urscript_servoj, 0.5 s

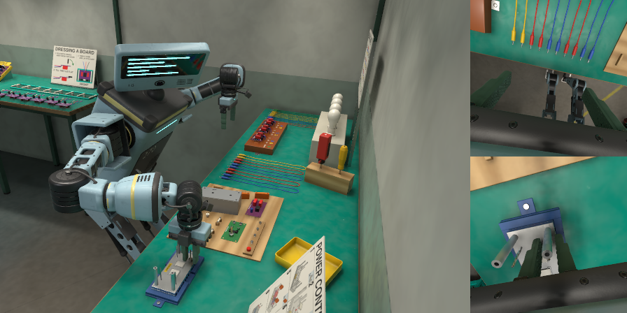R joints 125 73 -97 97 91 -88 -66, 490 -463 32, 0 0 -100, 100 0 0, 21. L joints 141 51 -79 126 118 -104 80, 364 208 211, 1 1 -100, 0 -100 -1, 110. Torso joints 368. Base. Camera 828 -1160 732, -27 86 -43, 95 31 4
servoj([2.1815, 1.2722, -1.6860, 1.6960, 1.5946, -1.5385, -1.1499]) # right
rq_move(207) # right
servoj([2.4652, 0.8924, -1.3726, 2.2038, 2.0517, -1.8145, 1.3947]) # left
rq_move(0) # left
set_torso([0.368])
set_base([0.000, 0.000, 0.0000])

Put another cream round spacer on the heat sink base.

servoj([2.2290, 1.2692, -1.6381, 1.6898, 1.6201, -1.6290, -1.1511]) # right
set_base([0.000, 0.000, 0.0001])
